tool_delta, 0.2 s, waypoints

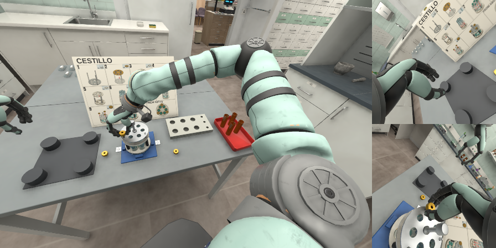R -189 370 298, -1 100 0, -98 -1 -19, 15, tips 13 26 104, 20 53 105, 5 54 105. L -418 294 243, 0 100 0, 30 0 -95, 28, tips 13 -19 105, 20 -59 106, 5 -60 106. Base. Camera 495, 7 71 70, 100 -9 0

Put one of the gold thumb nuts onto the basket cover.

R500500505500500500485t501509497i499495499m500496498 L500500500t500500500i500500500m500500500 B500500500
